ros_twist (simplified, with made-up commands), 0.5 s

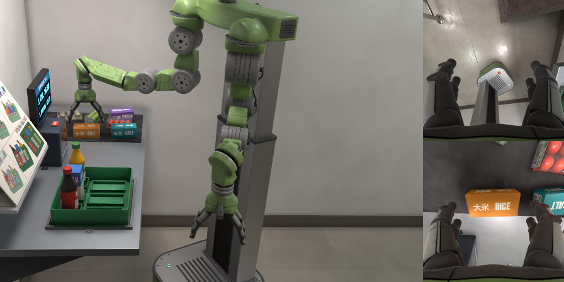R 385 -547 89, 0 0 -100, -93 37 0, 126, tips 19 -74 147, 18 73 146, -18 74 147, -18 -74 147. L 322 488 126, 0 0 -100, 79 -62 0, 126, tips 18 74 147, 18 -74 147, -18 -74 147, -18 74 147. Base. Camera 977 1383 968, -50 -75 -44, -85 52 8

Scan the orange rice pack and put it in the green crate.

right_twist: {linear: {x: 0.000, y: -0.004, z: -0.064}, angular: {x: 0.00, y: 0.00, z: 0.00}}
right_gripper: {position: 0.126}
right_thumb: {thumb_x: 0.000, thumb_y: 0.008, thumb_z: 0.001}
right_index: {index_x: 0.000, index_y: -0.010, index_z: 0.003}
right_middle: {middle_x: 0.000, middle_y: -0.007, middle_z: 0.001}
right_ring: {ring_x: 0.000, ring_y: 0.010, ring_z: 0.002}
left_twist: {linear: {x: 0.000, y: -0.002, z: 0.001}, angular: {x: 0.00, y: 0.00, z: 0.00}}
left_gripper: {position: 0.126}
left_thumb: {thumb_x: 0.000, thumb_y: 0.000, thumb_z: 0.000}
left_index: {index_x: 0.000, index_y: 0.000, index_z: 0.000}
left_middle: {middle_x: 0.000, middle_y: 0.000, middle_z: 0.000}
left_ring: {ring_x: 0.000, ring_y: 0.000, ring_z: 0.000}
cmd_vel: {linear: {x: 0.000, y: -0.001}, angular: {z: -0.001}}
